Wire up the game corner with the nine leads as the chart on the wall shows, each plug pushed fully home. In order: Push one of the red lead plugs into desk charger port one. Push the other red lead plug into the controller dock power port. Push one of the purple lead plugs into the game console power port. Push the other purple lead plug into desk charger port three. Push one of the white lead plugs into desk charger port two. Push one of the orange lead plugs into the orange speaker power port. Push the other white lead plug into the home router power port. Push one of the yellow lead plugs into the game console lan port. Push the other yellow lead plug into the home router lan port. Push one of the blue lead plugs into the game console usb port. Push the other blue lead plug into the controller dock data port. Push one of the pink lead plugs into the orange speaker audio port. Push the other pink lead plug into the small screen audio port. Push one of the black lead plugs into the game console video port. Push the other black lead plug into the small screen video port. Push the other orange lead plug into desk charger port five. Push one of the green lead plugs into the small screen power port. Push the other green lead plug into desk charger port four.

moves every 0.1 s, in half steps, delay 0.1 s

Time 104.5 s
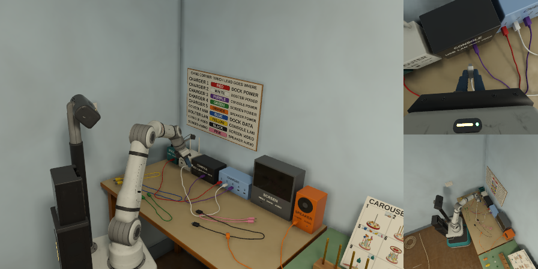C521 R484715695536591520551499414013e439634597

R439518590500464502500
R452534581500470500500
R466548569500478500500
R484562551
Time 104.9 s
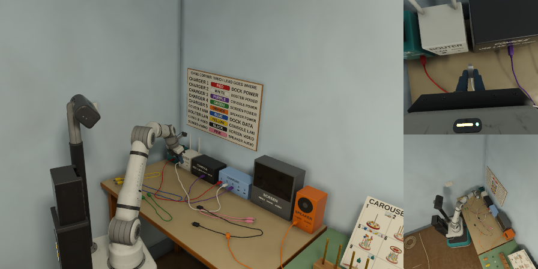C521 R474722712530592527568499427013e438641608

R496566538502496500500
R508552531
R515530528
R512516517
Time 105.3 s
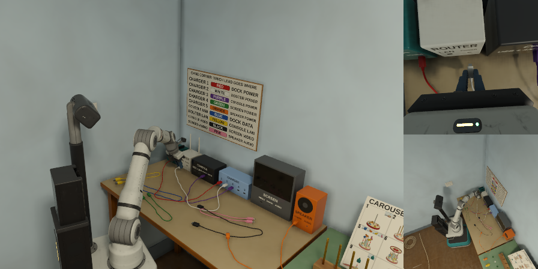C521 R474733720529591528570500428013e440648616

R505506507
R502502500
hold
R500500500
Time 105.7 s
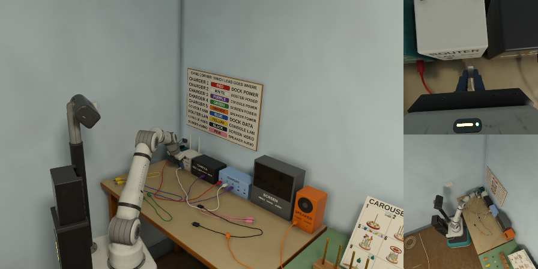C521 R475734721529591528570500428013e440649617

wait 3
R502498500
R506496501
R508494503
R507494505
R509498507
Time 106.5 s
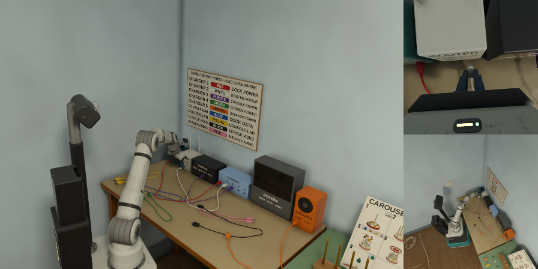C521 R476733721529591528570500428013e441649618

R509500507
R509500507
R507498507
R509500509
